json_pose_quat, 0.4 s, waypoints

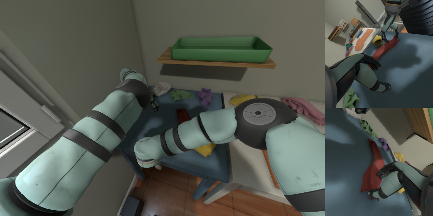R 462 96 770, 14 -7 -99, 88 -45 15, 43, tips 12 11 105, 17 67 105, 4 67 105. L 610 250 842, 0 0 -100, 15 99 0, 52, tips 13 -7 105, 18 -72 106, 3 -72 105. Base. Head 17 29. Camera 219 28 1258, 68 26 -68, 29 -96 -8
{"right": {"position": [0.462, 0.096, 0.770], "rotation": [0.066, 0.850, 0.521, 0.040], "gripper": 0.043, "thumb": [0.012, 0.011, 0.105], "index": [0.017, 0.067, 0.105], "middle": [0.004, 0.067, 0.105]}, "left": {"position": [0.610, 0.250, 0.842], "rotation": [0.002, -0.074, -0.997, 0.001], "gripper": 0.052, "thumb": [0.013, -0.007, 0.105], "index": [0.018, -0.072, 0.106], "middle": [0.003, -0.072, 0.105]}, "base": [0.000, 0.000, 0.000], "head": [0.300, 0.500]}

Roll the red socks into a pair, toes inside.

{"right": {"position": [0.462, 0.097, 0.752], "rotation": [0.061, 0.851, 0.521, 0.035], "thumb": [0.013, 0.012, 0.104], "index": [0.017, 0.066, 0.105], "middle": [0.004, 0.066, 0.105]}, "left": {"position": [0.609, 0.249, 0.843], "gripper": 0.053}}
